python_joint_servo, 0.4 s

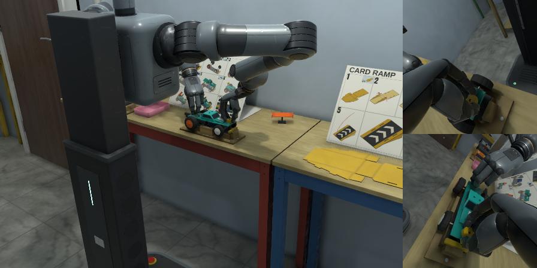R joints 63 79 -90 130 90 -28 -27, 418 -121 84, -1 2 -100, 15 99 2, 15, tips 17 32 123, 25 64 124, 6 63 124, -13 42 57. L joints 94 53 -128 101 -20 39 64, 413 59 85, 0 -3 -100, 54 84 -2, 14, tips 17 -31 123, 25 -60 124, 6 -63 124, -13 -42 57. Torso joints 695. Base. Camera -785 -938 673, 71 57 -41, 61 -79 -4
right.servo_j([1.108, 1.385, -1.578, 2.273, 1.576, -0.487, -0.472])
right.gripper.move(0.015)
right.move_thumb(0.017, 0.032, 0.123)
right.move_index(0.025, 0.064, 0.124)
right.move_middle(0.006, 0.063, 0.124)
right.move_ring(-0.013, 0.042, 0.057)
left.servo_j([1.639, 0.933, -2.230, 1.757, -0.350, 0.687, 1.109])
left.gripper.move(0.014)
left.move_thumb(0.017, -0.031, 0.123)
left.move_index(0.025, -0.060, 0.124)
left.move_middle(0.006, -0.063, 0.124)
left.move_ring(-0.013, -0.042, 0.057)
torso.move(0.695)
base.move(0.000, 0.000, 0.000)

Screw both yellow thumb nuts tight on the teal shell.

right.servo_j([0.730, 1.416, -1.389, 2.386, 0.615, -0.540, 0.583])
right.gripper.move(0.000)
right.move_thumb(0.019, 0.048, 0.118)
right.move_index(0.024, 0.054, 0.121)
right.move_middle(0.006, 0.055, 0.121)
right.move_ring(-0.013, 0.041, 0.058)
left.servo_j([1.658, 0.756, -2.203, 1.555, -0.453, 1.023, 0.868])
left.gripper.move(0.000)
left.move_thumb(0.018, -0.047, 0.118)
left.move_index(0.024, -0.052, 0.122)
left.move_middle(0.006, -0.055, 0.121)
left.move_ring(-0.013, -0.041, 0.057)
torso.move(0.694)
